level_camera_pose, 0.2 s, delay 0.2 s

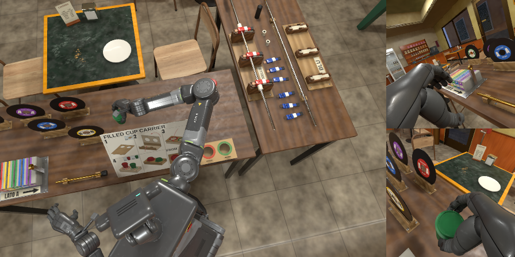R -369 1178 518, -36 90 -24, -56 0 83, 53, tips 15 12 124, 24 81 125, 6 81 125, -10 42 56, -22 41 51. L -562 1187 67, -40 77 50, 78 57 -25, 66, tips 14 -6 124, 21 -87 125, 4 -87 125, -12 -88 122, -27 -90 109. Base. Camera 1357, 1 93 36, 100 -1 0
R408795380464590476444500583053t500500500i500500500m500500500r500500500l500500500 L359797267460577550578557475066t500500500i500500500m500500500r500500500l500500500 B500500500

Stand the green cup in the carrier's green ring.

R409792374465590474440500580039t501512499i499494499m500495499r499502499 L359797267460577550578557475067
